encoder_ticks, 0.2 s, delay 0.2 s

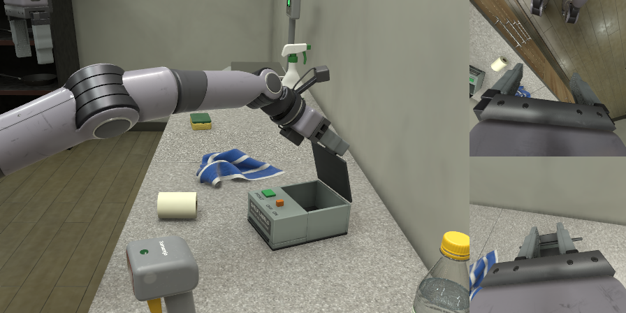R joints -58 145 31 47 -73 35 35, 707 -520 1048, 73 -33 -60, -41 -91 0, 36. L joints 153 -5 -114 62 -23 101 -121, 341 -27 1205, 0 0 -100, 0 100 0, 94. Torso joints 299. Camera -29 -960 1361, 66 65 -38, 70 -71 1
1388,3693,2402,2588,1220,2441,2451,36,3790,1993,750,2751,1786,3202,673,94,299

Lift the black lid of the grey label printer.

1344,3714,2378,2538,1184,2342,2506,32,3790,1993,751,2751,1787,3202,673,94,299
